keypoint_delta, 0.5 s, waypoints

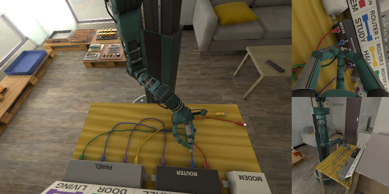R 125 598 161, 18 54 -82, -79 -42 -45, 5, tips 0 -14 152, 2 1 149, -14 8 152. Base. Camera 684, -8 82 57, 100 10 0

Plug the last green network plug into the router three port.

R463538465439492484443496499t500513493i494497496m514489491 B500500500
